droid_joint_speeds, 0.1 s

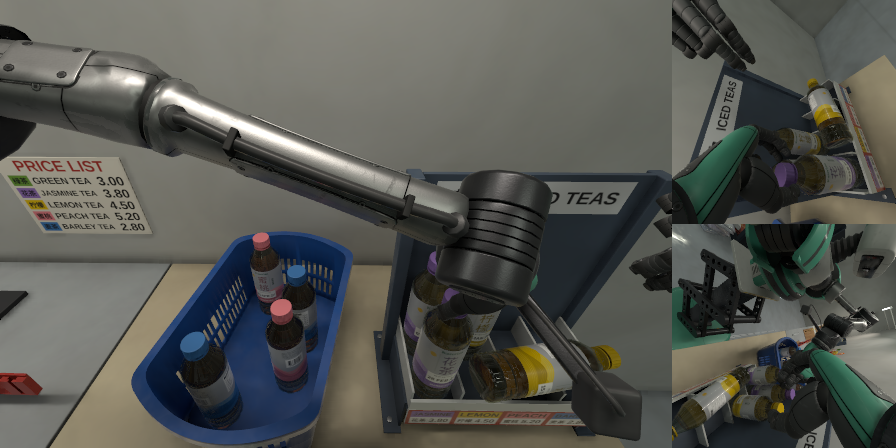R joints 69 96 -40 111 142 -91 -102, 360 -321 395, 37 21 -90, -48 88 1, 45, tips 15 17 124, 24 77 125, 7 77 125, -10 40 66, -22 40 59. L joints 126 6 -103 112 69 -58 48, 392 -158 295, 35 18 -92, -45 89 0, 40, tips 15 -19 124, 24 -74 125, 6 -74 125, -10 -41 62, -21 -40 57. Torso joints 241. Base. Head 0 28. Camera 148 0 590, 82 0 -58, 0 -100 0

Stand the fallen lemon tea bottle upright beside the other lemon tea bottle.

[0.00, 0.00, 0.00, 0.00, 0.00, 0.00, 0.00, 0.53, 0.000, 0.000, 0.000, 0.000, 0.000, 0.000, 0.000, 0.000, 0.000, 0.000, 0.000, 0.000, 0.000, 0.000, 0.000, 0.00, 0.00, 0.00, 0.00, 0.00, 0.00, 0.00, 0.59, 0.000, 0.000, 0.000, 0.000, 0.000, 0.000, 0.000, 0.000, 0.000, 0.000, 0.000, 0.000, -0.003, 0.002, 0.009, 0.000, 0.000, 0.000, 0.00, 0.00, 0.00]
